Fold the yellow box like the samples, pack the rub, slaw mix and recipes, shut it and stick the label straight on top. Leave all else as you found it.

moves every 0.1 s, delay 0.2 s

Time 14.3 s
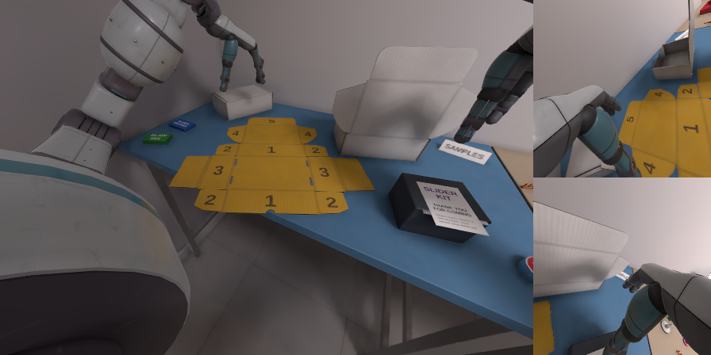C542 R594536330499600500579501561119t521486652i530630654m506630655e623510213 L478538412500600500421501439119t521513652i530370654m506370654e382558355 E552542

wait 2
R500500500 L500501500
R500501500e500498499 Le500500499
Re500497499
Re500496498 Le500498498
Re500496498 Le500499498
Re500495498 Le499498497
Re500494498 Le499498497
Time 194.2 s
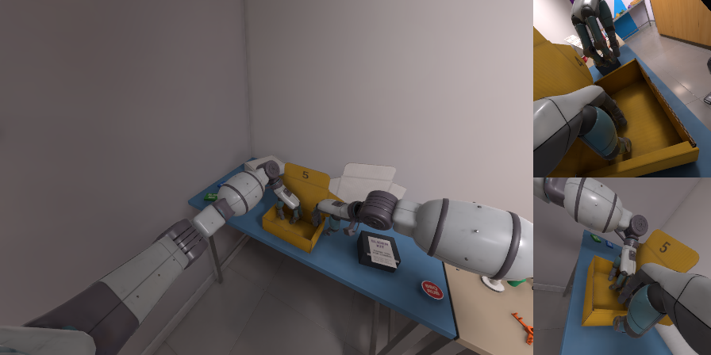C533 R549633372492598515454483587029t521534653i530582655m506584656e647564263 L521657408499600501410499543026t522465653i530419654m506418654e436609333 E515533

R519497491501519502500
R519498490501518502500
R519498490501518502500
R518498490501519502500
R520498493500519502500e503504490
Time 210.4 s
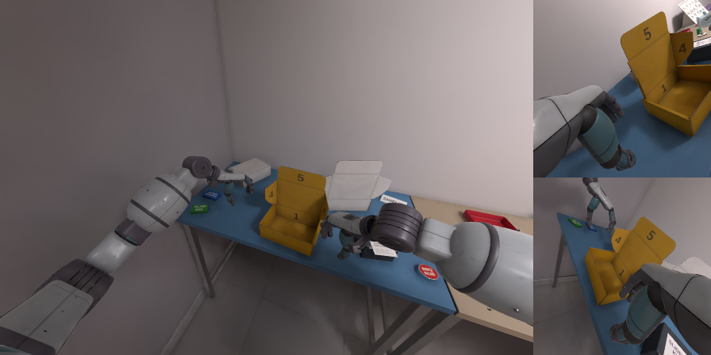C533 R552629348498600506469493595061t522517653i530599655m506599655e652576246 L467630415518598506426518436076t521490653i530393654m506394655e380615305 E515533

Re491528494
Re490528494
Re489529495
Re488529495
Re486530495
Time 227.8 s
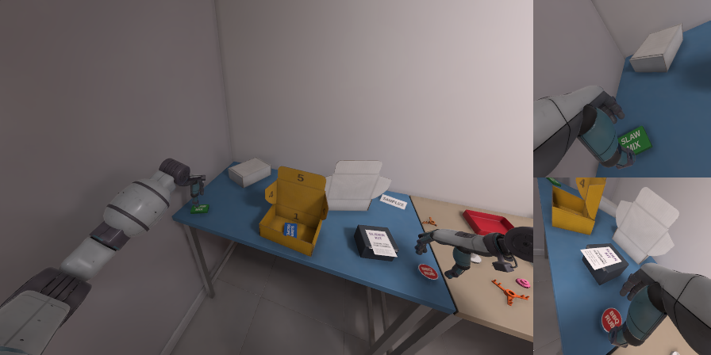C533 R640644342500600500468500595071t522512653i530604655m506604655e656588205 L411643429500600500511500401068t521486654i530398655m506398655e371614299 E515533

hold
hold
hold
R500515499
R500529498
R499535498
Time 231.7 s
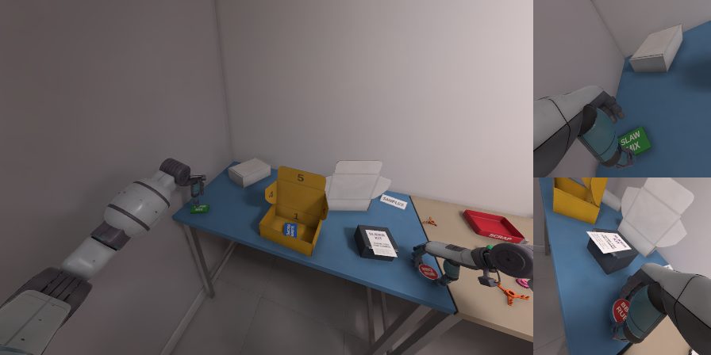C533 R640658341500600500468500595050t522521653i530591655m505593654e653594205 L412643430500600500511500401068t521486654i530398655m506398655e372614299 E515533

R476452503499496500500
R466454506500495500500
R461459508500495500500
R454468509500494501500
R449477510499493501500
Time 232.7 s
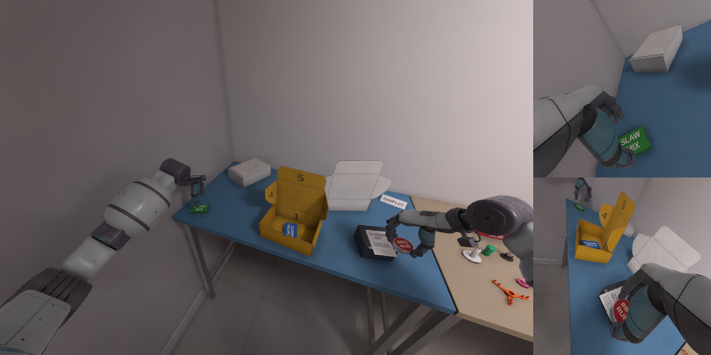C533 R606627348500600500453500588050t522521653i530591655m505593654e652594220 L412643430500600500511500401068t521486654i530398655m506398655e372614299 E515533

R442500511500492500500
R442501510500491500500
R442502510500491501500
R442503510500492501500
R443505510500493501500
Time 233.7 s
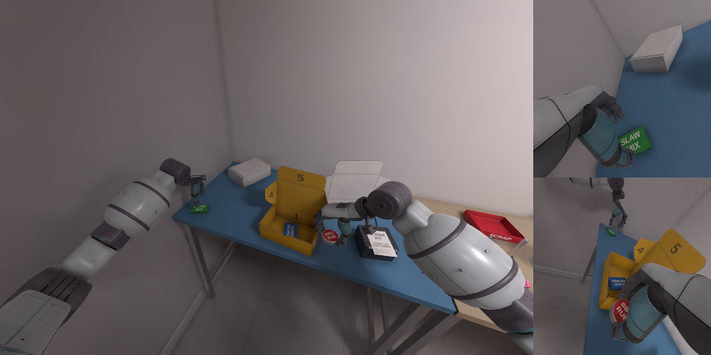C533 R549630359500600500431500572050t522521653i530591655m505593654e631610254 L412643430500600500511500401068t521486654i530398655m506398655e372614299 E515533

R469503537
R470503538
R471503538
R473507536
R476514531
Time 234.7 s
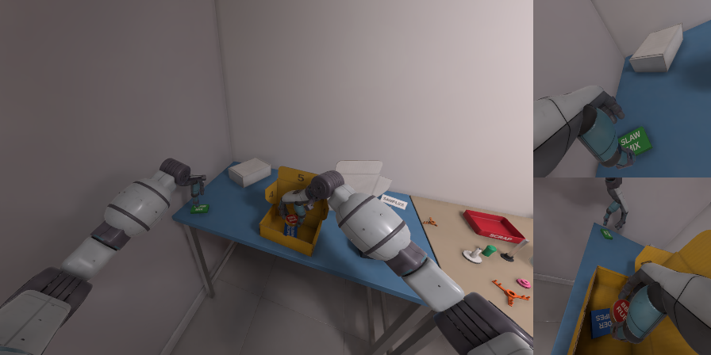C533 R522640389500600499430501571050t522521653i530591655m505593654e603614281 L412643429500600500511500401068t521486654i530398655m506398655e372614299 E515533

R500517499
R500508500
R500502500
hold
hold
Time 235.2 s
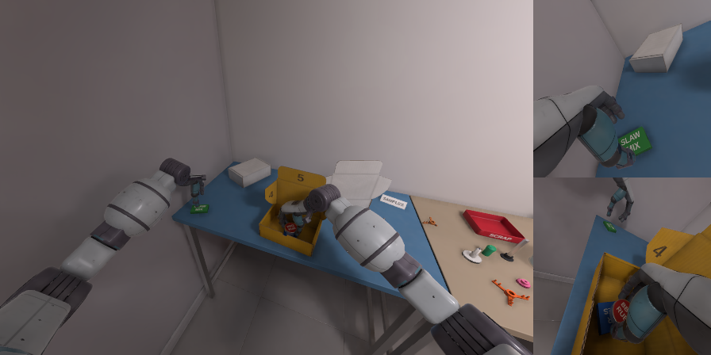C533 R522654389500600500430500571050t522521653i530591654m505593654e602618278 L412643429500600500511500401068t521486654i530398655m506398655e372614299 E515533

hold
Rt500505500i500497500m500498500
Rt499500500i500499500m500499500
Rt500499500i500501500m500501500
hold
Rt501500500i500502500m500501500
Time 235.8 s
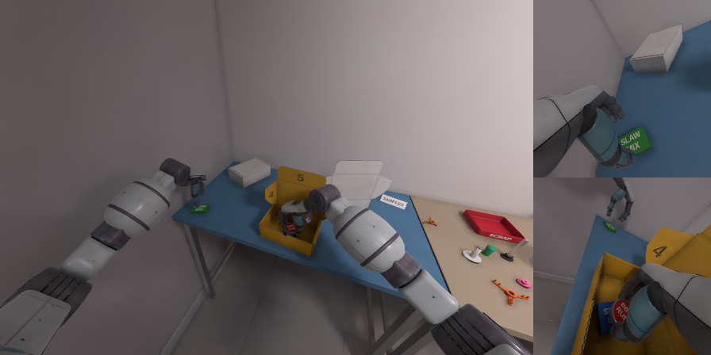C533 R522654389500600500430500571052t521520654i530591655m505593655e602618279 L412643430500600500511500401068t521486654i530398655m506398655e372614299 E515533

Rt500499500m500502500
Rt500495500i500505500m500505500
Rt500493500i500509500m500507500
Rt500496500
hold
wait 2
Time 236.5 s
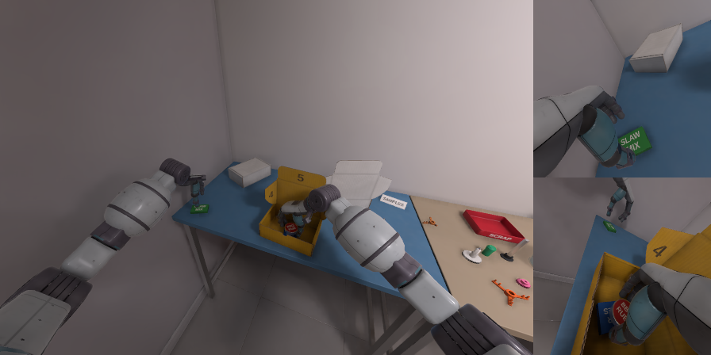C533 R522654389500600500430500571067t522514653i530600655m505601655e602618278 L412643430500600500511500401068t521486654i530398655m506398655e371614299 E515533

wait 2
R500483500t500505500i499496500m500496500
R501465499t500509500i499493500m500493500
R505453495t500511500i500490500m500490500e513481507
R510460487t500511500i500490500m500490500
R521472474t500510500i500489500m500489500
R530484462t500510500i500489500m500489500
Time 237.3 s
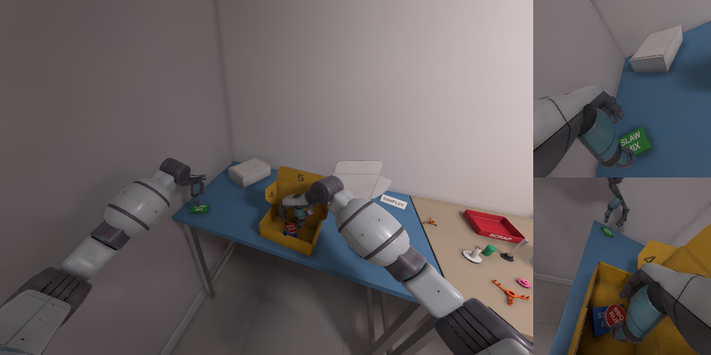C533 R522645389500600500430500571056t522520654i530596655m505596655e604614280 L412643430500600500511500401068t521486654i530398655m506398655e371614299 E515533

R534492456501501501500t499510500i500489500m500489500
R533493457503503502500t499505500i500494500m500495500
R524495466507507503500t500504500i500496500m500496500
R513496476511511503500t500502499i500498499
R503498486513513504500t501507498i500494499m501496499
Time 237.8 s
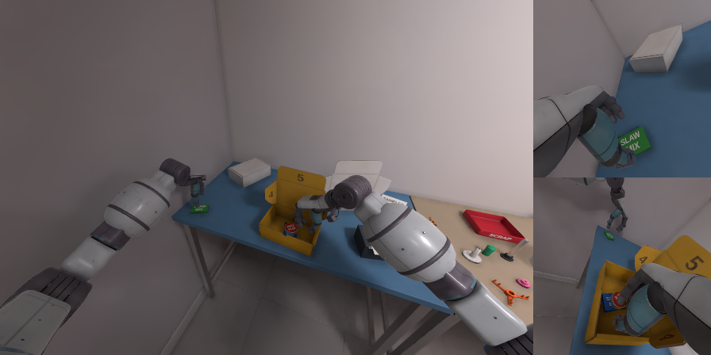C533 R536633372499600503431497572022t521536654i530578655m505578655e620613266 L412643430500600500511500401068t521486654i530398655m506398655e371614299 E515533

R499498492513513504500t500501500i500499500m500499500
R497498496514513504500t500503499i500498499m500499499
R495499497514513504500t499499500i500502500m500501500
R494499497514513504500t500499500 L500500500
R494499497515513504500t500499501i500502501
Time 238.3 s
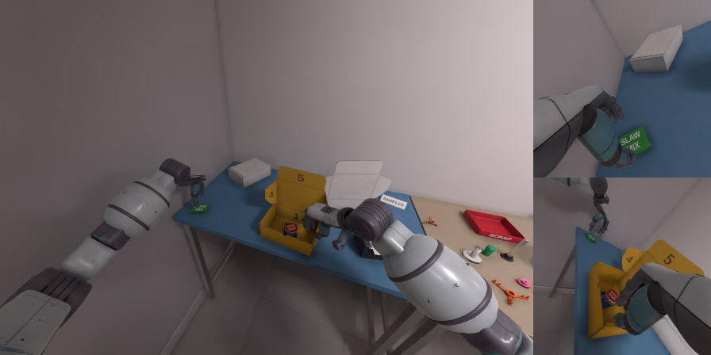C533 R539632365496598522446479582014t522540653i530574654m506575654e625621248 L412643430500600500511500401068t521486654i530398655m506398655e372614299 E515533

R494499497515513504500
R494500498515513504500
R494499498515513504500
R494500498515513504500
R494500498515513504500
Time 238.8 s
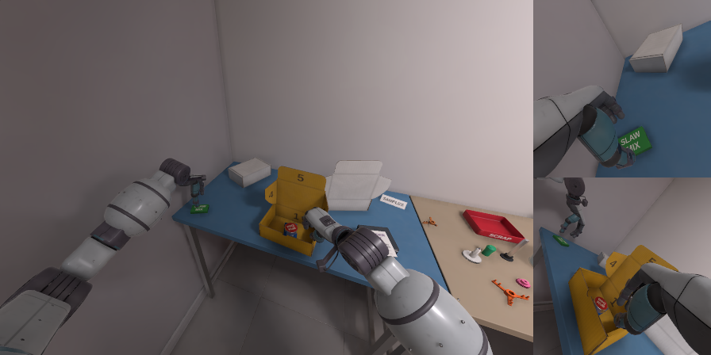C533 R536630365497588548470454583016t521540653i530576655m506576654e614636234 L412643430500600500511500401068t521486654i530398655m506398655e371614299 E515533

R493500499514514504500
R493500499514514504500
R493500499515514504500
R493501499515514503500e431527468
R493503499514514503500e437520472
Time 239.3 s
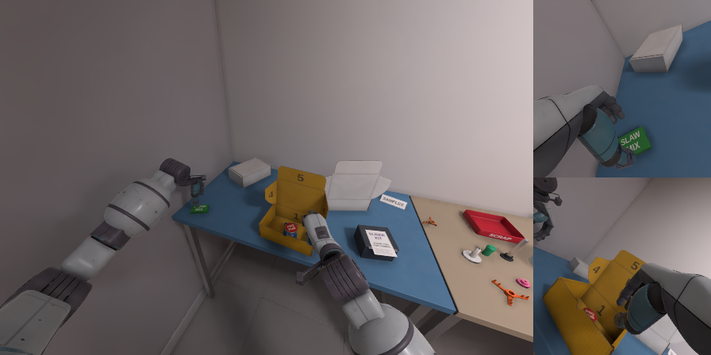C533 R534629365503574567492433574016t521540653i530576655m506576654e591653220 L412643430500600500511500401068t521486654i530398655m506398655e371614299 E515533

R495510501512511503500e454512479
R497518503509508502500e471507484
R499522504e489503491
R500519503502502500500e500500496
R501513502e503499498
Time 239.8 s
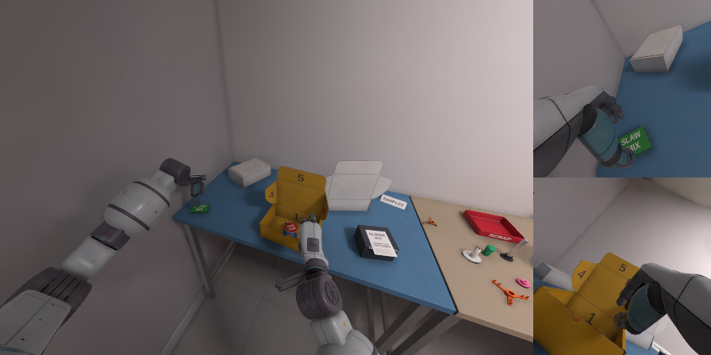C533 R532631365514559580510419558016t521540653i530576655m506576654e566662208 L412643430500600500511500401068t521486654i530398655m506398655e372614299 E515533

R500511500e500500497
R500505500
R500502500
Rt500499500
hold
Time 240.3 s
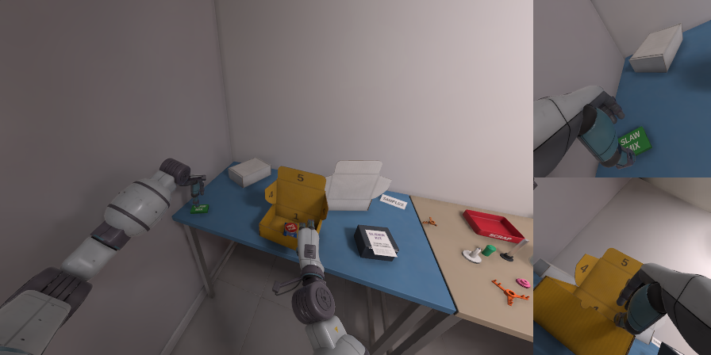C533 R532638366516557580511418556015t521541653i530576655m506576654e566662206 L412643430500600500511500401068t521486654i530398655m506398655e371614299 E515533

Rt500498500
L499508500500501500500
L497522499500502500500
L497532498500503500500
Rt499498501 L498531498
Rt499497501 L499524499
L500517500
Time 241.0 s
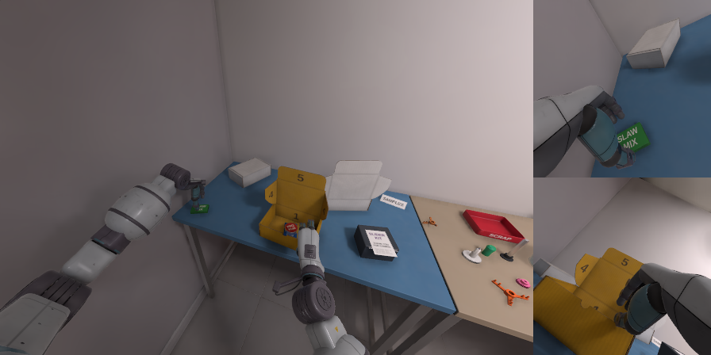C533 R532638366516557580511418556015t522541653i530576655m506576654e566662206 L411650429500600499509499400068t521486654i530398655m506398655e372616297 E515533

Rt500497501 L500510500
R500501500 L500505500
Rt500497501
hold
Rt500496500
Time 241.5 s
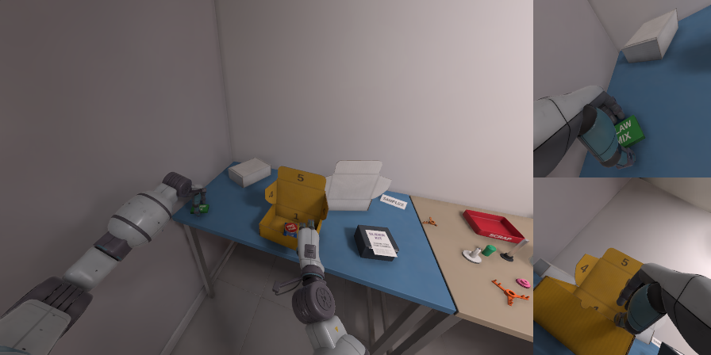C533 R532638366516557580511418556015t521541653i530576655m506576654e566662206 L411658429500600500508500400068t521486654i530398655m506398655e372618296 E515533

hold
hold
Rt500495501
L500499500
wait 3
Rt500495502 Lt500499500i500501500m500502500
Rt500494502 Lt500496500i500505500m500505500
Lm500505500
Lt500496500i500505500m500505500
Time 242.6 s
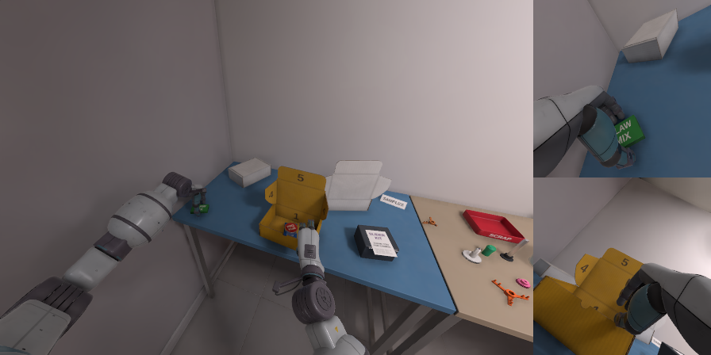C533 R532638366516557580511418556015t521540653i530576655m506576654e566662206 L411658429500600500508500400067t521486654i530398655m506399655e372618296 E515533

Lt500496500i500505500m500505500
Lt500496500i500505500m500505500
Lt500496500i500506500m500505500
Rt500494501 Lt500496500i500506500m500505500
Lt500500499i500506500m500501500
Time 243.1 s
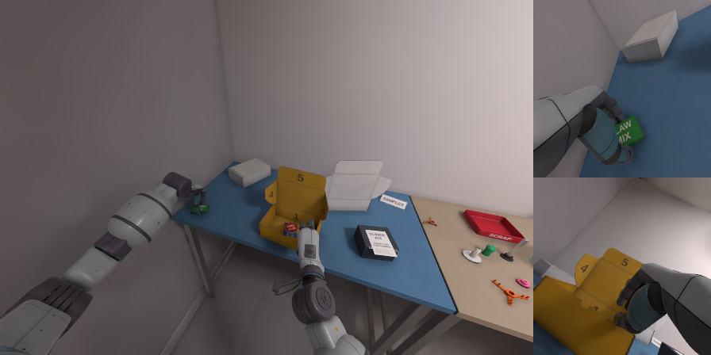C533 R532638366516557580511418556016t521540654i530576655m506576654e566662206 L411658429500600500508500400052t521480654i530407655m506407655e372618296 E515533

Lt500496499i500502499
Lt500492499i500502499m500501499
hold
Rt500493500 Li499504499m500503499
hold
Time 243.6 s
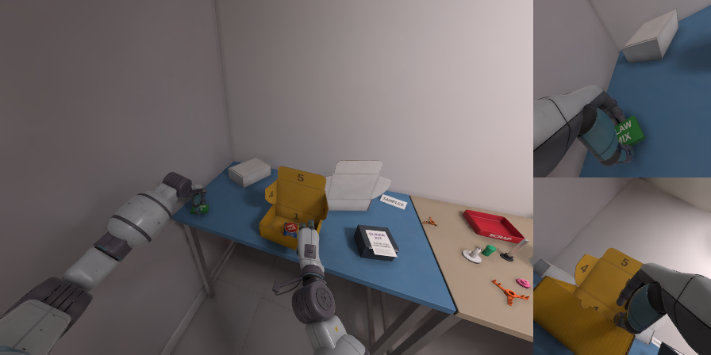C533 R532638366516557580511418556016t521540653i530576655m506576654e566662206 L411658429500600500508500400049t521478653i530409655m506409654e372618296 E515533

hold
Li500504500
hold
Rt500494502
L502491499500501500500
L504476498500503500500e492490503
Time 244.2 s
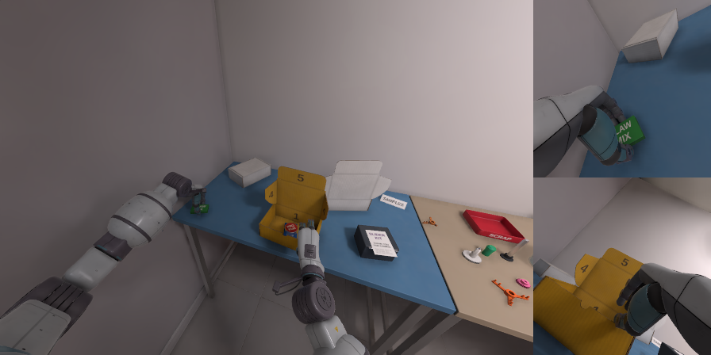C533 R532638366516557580511418556016t521540652i530576655m506576654e566662206 L411658429500600500508500400048t521478653i530410655m506409654e372618296 E515533

L511468495500508500500
L519475490500514500500
L527487487500518500500
L528492486500520500500
L529493486500520499500
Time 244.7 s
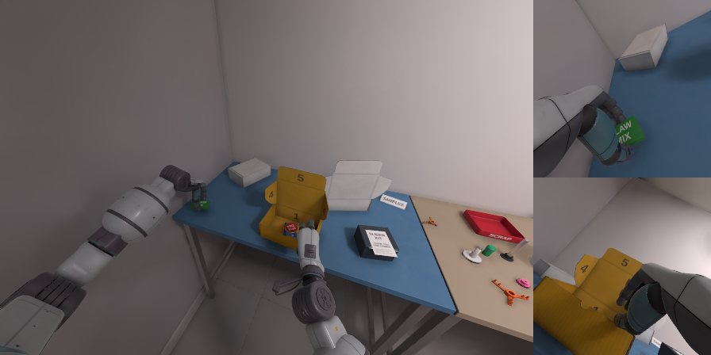C533 R532637366516557580511418556016t521540653i530576655m506576654e566662206 L415648427500600500498500400048t521478653i530410655m506409654e369614296 E515533

L528493486499520499500
L529493486499520499500
Rt499493502 L528493486499520499500
L528494486500520499500
L528493486500520499500
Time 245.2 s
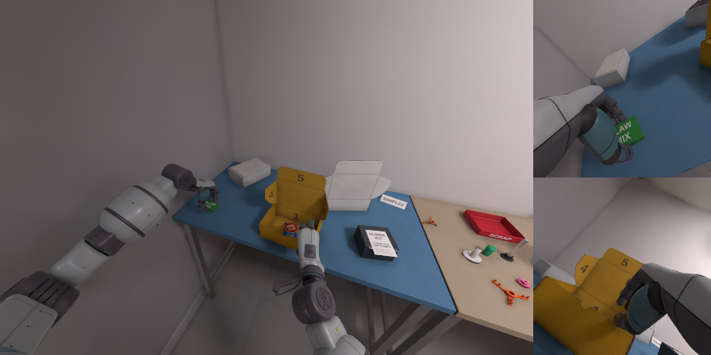C533 R532637366516557580511418556016t521540653i530576655m506576654e566662206 L429644419499600500465500406048t521478653i530410655m506409654e367612296 E515533

L529493486499520499500
Rt500494501 L529493486499520500500
L529493487500520500500
L529494486500520499500
Rt500494500 L528494486499520499500
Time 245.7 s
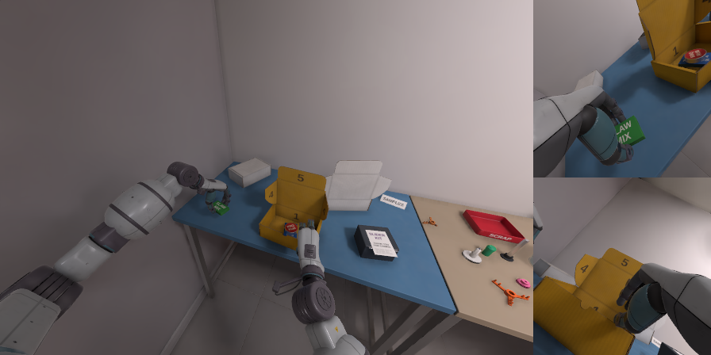C533 R532637366516557580511418556016t521540654i530576655m506576654e566662206 L443641412500600500435500424048t521478653i530410655m506409654e368611299 E515533

L528493486499520499500
L529493486499520500500
L529493487499520500500
L528493487499520500500
L528493486499520499500
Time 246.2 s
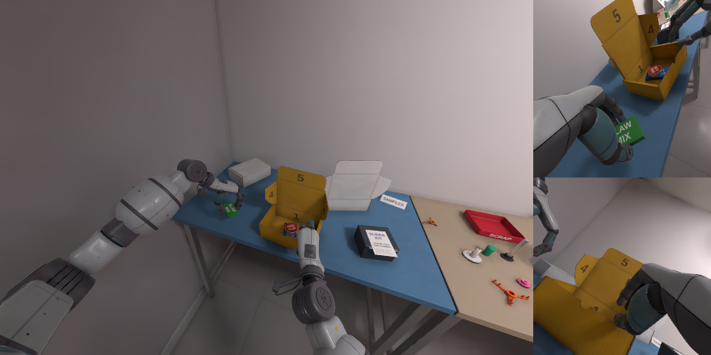C533 R532637366516557580511418556016t521540653i530576655m506576654e566662206 L457638405500600501413500451048t521478653i530410655m506409654e373611304 E515533

L528493486500520499500
L528493486500520500500
L529494486499520500500
Rt500494502 L531493486499520500500
L536494487499519500500
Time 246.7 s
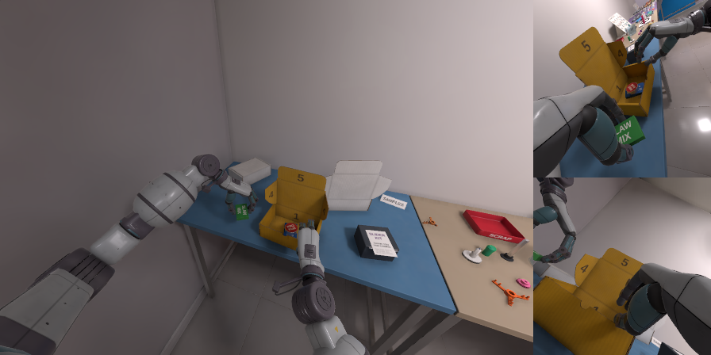C533 R532637366516557580511418556016t521540653i530576655m506576654e566662206 L471634398500600501401500484048t521478653i530410655m506409654e381611311 E515533

L541495488500517500500
L546497490500512500500
L549500494499507500500
L549501497
L548502499
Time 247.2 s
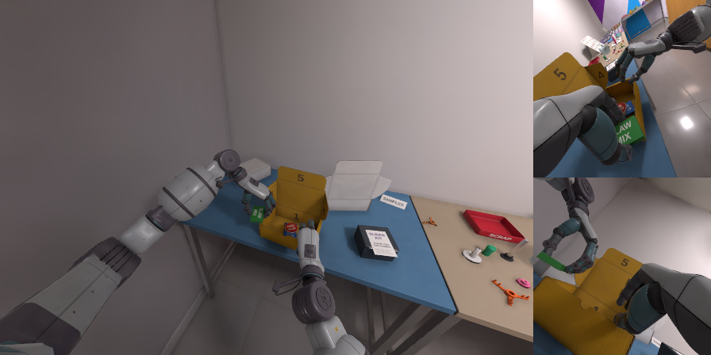C533 R532637366516557580511418556016t521540654i530576655m506576654e566662206 L490632391500600501401500514048t521478653i530410655m506409654e394611319 E515533

L548503498
L548503498
L542509499
L532520499
L519530500
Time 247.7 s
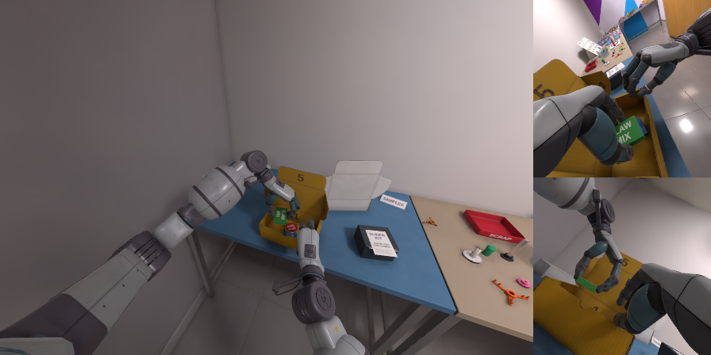C533 R532637366516557580511418556016t521540654i530576655m506576654e566662206 L512633390500600499401500516048t521478653i530410655m506409654e412613326 E515533

Rt499494500 L508534499
L501529501501500499500
L499521500
L500510500
hold
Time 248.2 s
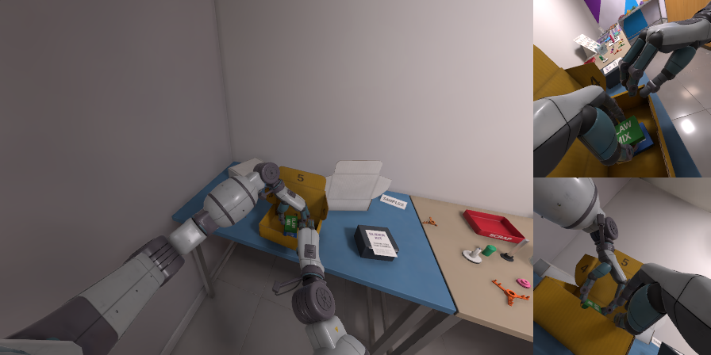C533 R532637366516557580511418556016t521540653i530576655m506576654e566662206 L523646389500600499401500516048t521478653i530410655m506409654e419617324 E515533

hold
Rt499494502 L500501500
hold
hold
hold
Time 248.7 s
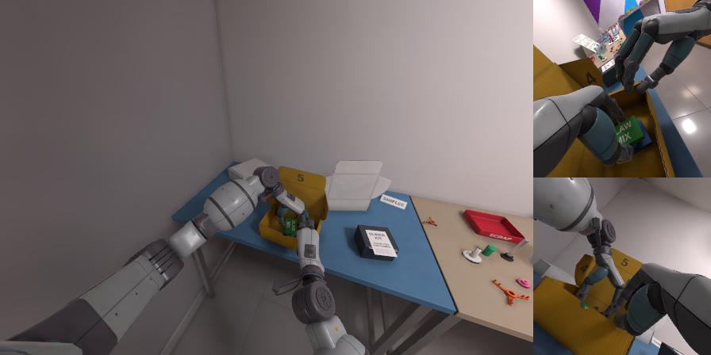C533 R532637366516557580511418556017t521539653i530576655m506576654e566662206 L523649390500600500401500516048t521478653i530410655m506409654e419618323 E515533

Rt500494501 Lt500497500i500502500m500501500
Lt501500500i500501500m500501500
Lt500501500i500499500m500499500
hold
Rt500494501 Lt500501500i500499500m500498500
Li500499500
Lt500505500i500495500m500495500
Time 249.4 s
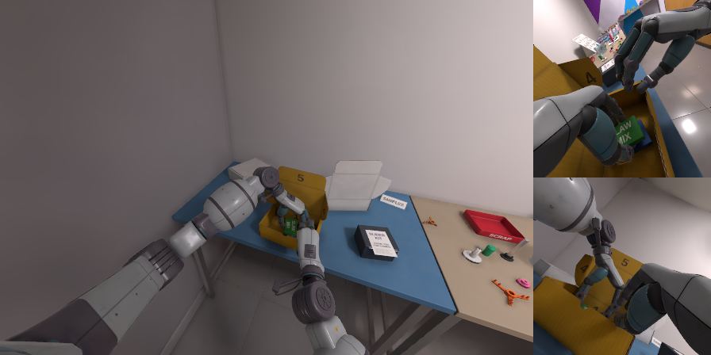C533 R532637366516557580511418556016t521540653i530576655m506576654e566662206 L523649390500600500401500516051t521480653i530408655m506408654e419618323 E515533

Lt500506500i500491500m500493500
Lt500504500m500494500
Lt500501500
Li500499500
hold
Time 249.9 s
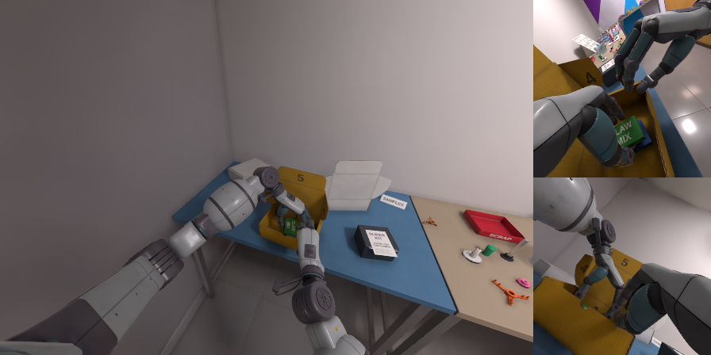C533 R532637366516557580511418556016t521540653i530576655m506576654e566662206 L523649390500600500401500516064t521485653i530400655m506401655e419618323 E515533

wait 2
L499482500t500498500i500502500m500502500
L498464500500498499500t500494500i500505500m500505500
L491454498501493496500t500491500i500508500m500508500
L483462495501488494500t500490500i500510500m500510500
Rt499495501 L476471493501484492500t500496500i500506500m500505500
L475476493501483490500t500497500i500505500m500504500
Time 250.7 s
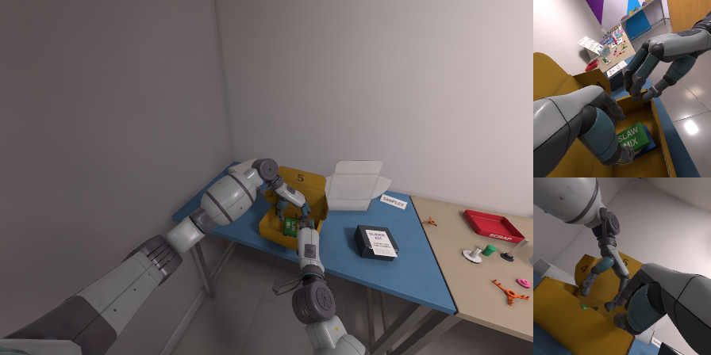C533 R532637366515557580511418556017t521539653i530576655m506576654e566662206 L523640390501600500401501514058t521481653i530403655m506404655e417616324 E515533

L475480492501482490500t500497500
L476480492502482490500t500496499i500505499
L476479492502482490500t500499500i500501500m500501500
L477479493502483490500t500499500
L481477495502483490500
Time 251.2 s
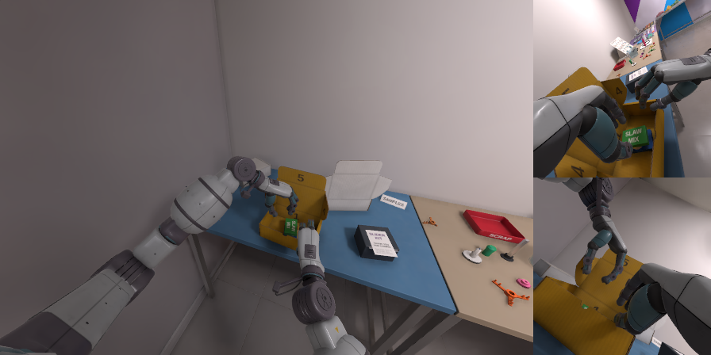C533 R532637366515557580511418556016t521540653i530576655m506576654e566662206 L511625386517598506403518484039t521472653i530413655m506412655e399621313 E515533

L486474497503483489500
L492470500504483489500
L499465503505484489500
L508458508507485489500
Rt500494501 L515454511509486489500
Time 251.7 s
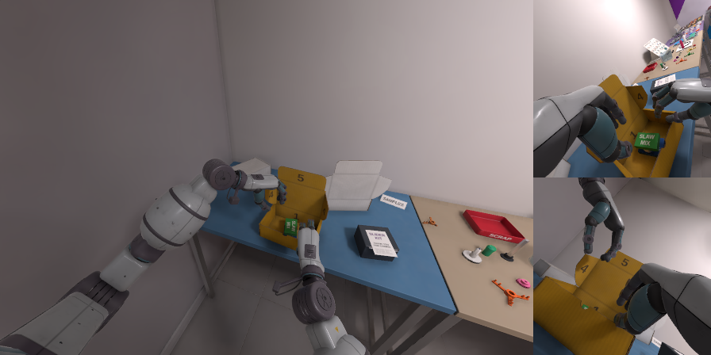C533 R532637366515557580511418556016t521540653i530576655m506576654e566662206 L503612384531593518417536458038t521472653i530413655m506413655e388625302 E515533

L520451514510486489500
L522451514509486489500e541513509
L524453516509487489500e547513511
L525457518508488490500
L528473524506492494500
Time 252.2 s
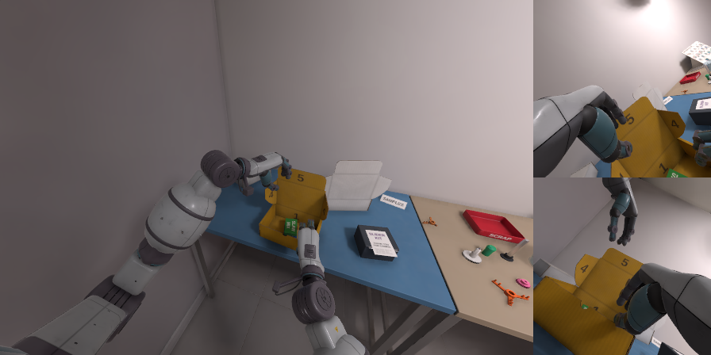C533 R532637366516557580511418556016t521540653i530576655m506576654e566662206 L510588390542583538438556446038t521471653i530413655m506413655e400630303 E515533

L530486528504496497500
L531497531
L530501531
L529504530
L526506528
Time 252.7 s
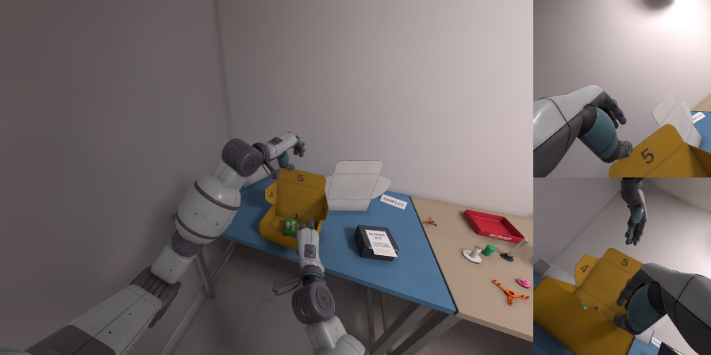C533 R532637366516557580511418556016t521540653i530576655m506576654e566662206 L524575402544575550451567444038t521471653i530413655m506413655e420631311 E515533

L518511521
L510515513
L503513505
hold
L500500500
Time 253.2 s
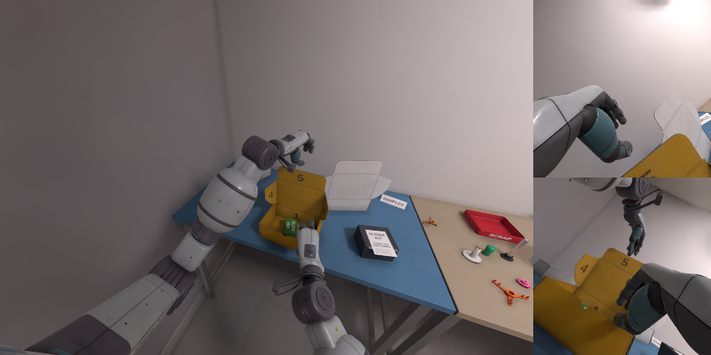C533 R532637366516557580511418556016t522540653i530576655m506576654e565662206 L534579414544575550450567444038t521471653i530413655m506413655e429628316 E515533

hold
hold
hold
L498503497
R500503500 L496506494
Rt500495501 L494506491
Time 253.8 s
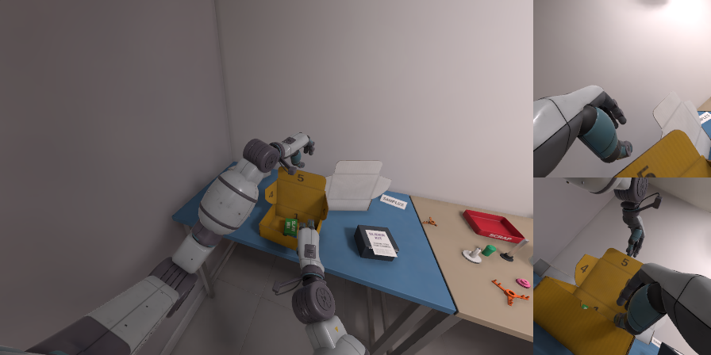C533 R532637366516557580511418556016t521540653i530576655m506576654e566662206 L535580414544574550451567445038t521471653i530413655m506413655e429629315 E515533

L494504489
R500502501 L494503488
L494504489
Rt500493501 L493505488501500499500
L492506487502500498500
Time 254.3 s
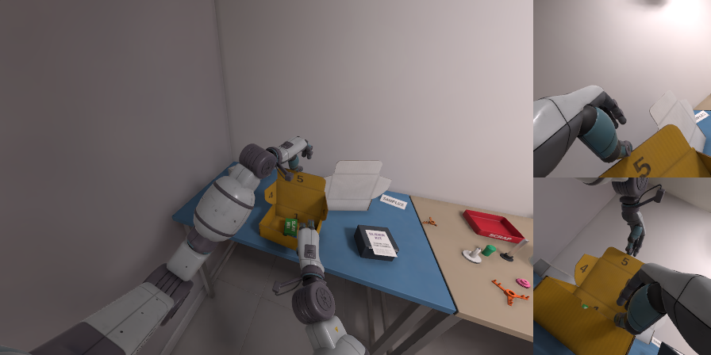C533 R532638366516557580511418556015t521540653i530576655m506576654e566662206 L532582409544574550451567445037t521471653i530413655m506413655e426632312 E515533

L492508485503500497500t500502500
L492509486504500496500
L493512486505500496500t500503500
L493514487505500496500
L493516488505500496500t500505501
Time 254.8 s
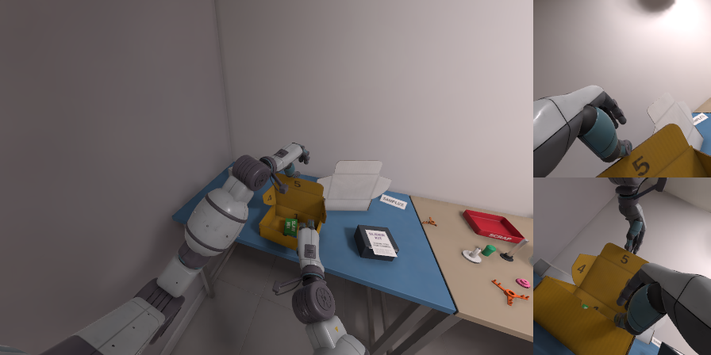C533 R532638366515557580511418556016t521540653i530576655m506576654e566662206 L528585402547570554454572448036t522469653i530413655m506413655e422637305 E515533

L495519491504500496500
Rt500493502 L498517497503500497500t500509502
Lt500512502
Lt500513502
Lt499511501
